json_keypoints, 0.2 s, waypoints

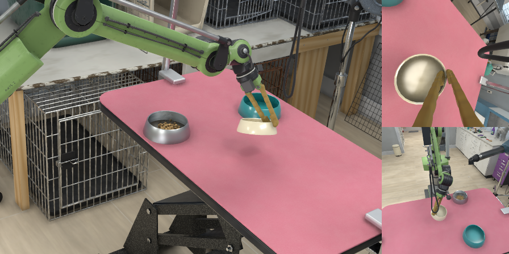R 1046 -179 126, 35 -43 -83, 52 -65 56, 3. Camera -240 -1421 1071, 54 69 -49, 81 -58 8
{"arm": {"points": [1004.3, -127.3, 226.2, 1039.8, -171.9, 120.0, 1051.8, -187.1, 132.9]}}

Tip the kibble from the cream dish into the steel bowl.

{"arm": {"points": [1004.5, -154.8, 212.0, 1049.0, -187.6, 105.0, 1058.1, -202.3, 115.2]}}
